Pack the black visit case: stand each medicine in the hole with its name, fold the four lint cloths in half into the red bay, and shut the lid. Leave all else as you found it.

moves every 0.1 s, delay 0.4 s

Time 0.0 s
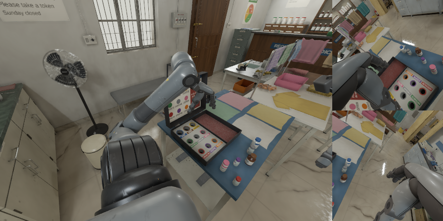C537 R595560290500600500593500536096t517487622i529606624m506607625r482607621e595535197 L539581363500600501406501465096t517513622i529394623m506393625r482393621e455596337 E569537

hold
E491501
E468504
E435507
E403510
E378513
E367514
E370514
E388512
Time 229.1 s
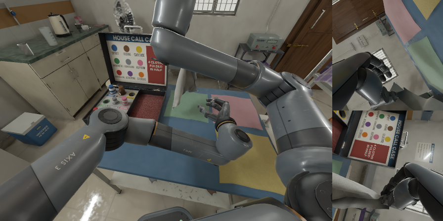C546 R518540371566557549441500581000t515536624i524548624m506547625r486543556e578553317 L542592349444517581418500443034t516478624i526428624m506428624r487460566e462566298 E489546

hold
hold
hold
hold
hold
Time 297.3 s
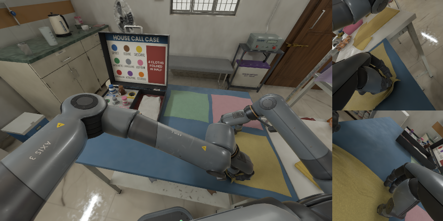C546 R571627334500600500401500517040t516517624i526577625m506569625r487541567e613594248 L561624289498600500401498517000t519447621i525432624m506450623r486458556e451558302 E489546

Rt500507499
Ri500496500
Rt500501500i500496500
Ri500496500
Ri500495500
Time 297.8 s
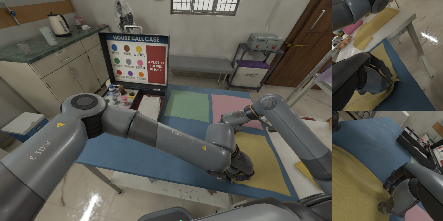C546 R572627334500600500401500517028t517522624i526569624m506563625r487541567e613594248 L561624289498600500401498517000t519447620i525432624m506450623r486458556e450558302 E489546

Ri499495500
Ri499494500
Rt501507499i500497499m500498500
Rt501513498i500494498m500495499r500500497
R502503500t502518496i499491497m500492498
Rt501515496i499490497m500493497r500500497
Rt501511497i499491498m500495498r500500497
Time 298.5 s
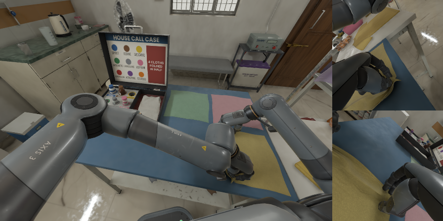C546 R571626334500600500401499517025t516523624i525564626m506564624r487541567e613594248 L561624289498600500401498517000t519447621i525432624m506451623r486458556e451558302 E489546

Ri499493498m500496499r500500497
Rr500500497
Rt500506498i499492498m500496499r500500497
hold
R502501500t501507498i499491498m500496499r500501497
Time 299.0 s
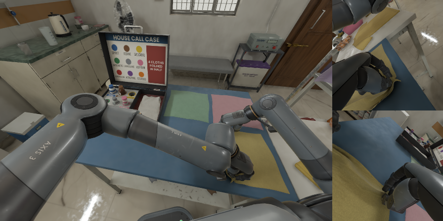C546 R571627334499600500401499517002t518540621i525560624m506557622r487541563e613594248 L561624289498600500401498517000t519447621i525432624m506451623r486458556e450558302 E489546

R502498500 L500497500
R501494500m500495498 L500494500
R499489500t501508497i499492497r500501499 L500492500
R498485501 L499489500500500499500m500505498
R497484501r500501499 L498487501
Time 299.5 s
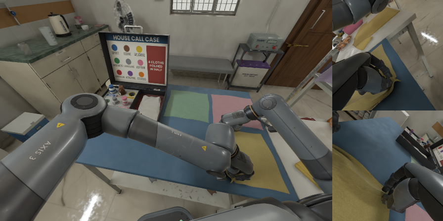C546 R571627334500600500401500517001t518540621i525559625m506555623r487541559e613594248 L561624289498600500401498517000t519447620i525432624m506451623r486458556e451558302 E489546

R497485501 L498486502
R497485501 L498486502
R497485502m500496499 L498486501
R497485502 L497486501m500504498
R497485502 L497487502
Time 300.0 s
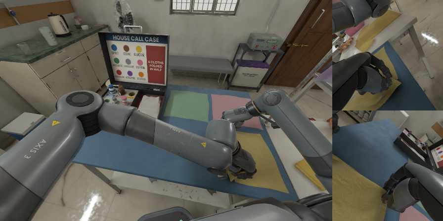C546 R571620334500600500401500517000t518540621i524556624m506554623r486542557e614592250 L560619289499600500401499517000t519447620i525432624m506452623r486458556e449556302 E489546

R497489501m500496498 L498490501499500499500
R498493501t501509497 L499493501
R499496500
hold
Ri499492498
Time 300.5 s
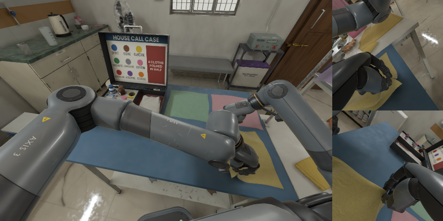C546 R569612335500600500401500517000t518540621i524556624m506553623r486543556e615590253 L559612290499600500401499517000t519447620i525432624m506452623r486458556e447552303 E489546

hold
Rm500496498
Rt501510497m500495498
hold
R500500500i499492497
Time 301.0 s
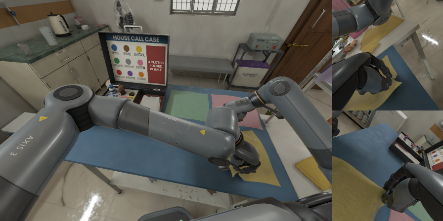C546 R569610336500600500401500517000t518540621i524556624m506553623r486543556e615590254 L559610290500600500401500517000t519447620i525432624m506452623r486458556e446552303 E489546

hold
Rt501511496
hold
hold
hold
